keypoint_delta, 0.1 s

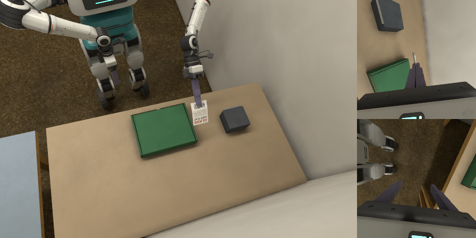R -245 1010 686, 2 100 -5, 43 -5 -90, 100. L 178 885 476, 24 61 -75, 18 -79 -59, 0. Base. Camera 1959, 9 91 40, 100 -10 0

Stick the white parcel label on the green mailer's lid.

R500500500 L449512483499504502501496497 B500500500
